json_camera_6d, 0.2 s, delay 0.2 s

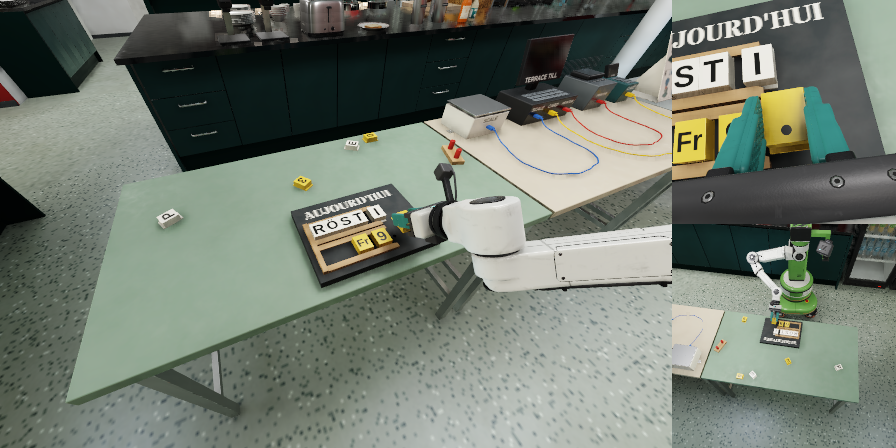R 161 -17 579, -30 -7 95, 92 -29 27, 35. Base. Head -29 47. Camera 496, 0 -68 -73
{"arm": {"position": [0.161, -0.017, 0.579], "rotation": [-0.253, -0.956, -0.148, 0.921, -0.285, 0.267], "gripper": 0.035}, "base": [0.000, 0.000, 0.000], "head": [-0.506, 0.821]}

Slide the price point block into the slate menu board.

{"arm": {"position": [0.165, -0.002, 0.596], "rotation": [-0.249, -0.957, -0.148, 0.924, -0.281, 0.260], "gripper": 0.026}, "base": [0.000, 0.000, 0.000], "head": [-0.506, 0.821]}
